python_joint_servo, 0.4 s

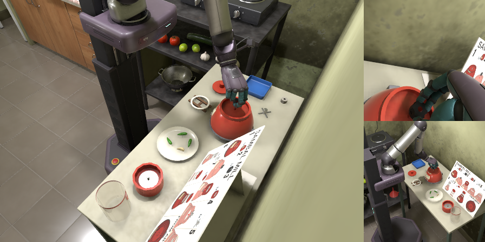R joints 1 54 23 120 59 -52 -25, 497 61 148, 9 -5 -99, 86 -50 10, 16, tips 15 29 124, 23 63 126, 6 58 124, -10 43 56, -22 42 51. Torso joints 847. Base. Camera 738 -569 803, -40 51 -77, 79 62 0
arm.servo_j([0.020, 0.934, 0.409, 2.088, 1.034, -0.908, -0.439])
arm.gripper.move(0.016)
arm.move_thumb(0.015, 0.029, 0.124)
arm.move_index(0.023, 0.063, 0.126)
arm.move_middle(0.006, 0.058, 0.124)
arm.move_ring(-0.010, 0.043, 0.056)
arm.move_little(-0.022, 0.042, 0.051)
torso.move(0.847)
base.move(0.000, 0.000, 0.000)

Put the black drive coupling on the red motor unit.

arm.servo_j([0.015, 0.957, 0.418, 2.069, 1.095, -0.937, -0.389])
arm.gripper.move(0.001)
arm.move_thumb(0.019, 0.050, 0.117)
arm.move_index(0.021, 0.048, 0.121)
arm.move_middle(0.005, 0.052, 0.121)
arm.move_little(-0.021, 0.042, 0.051)
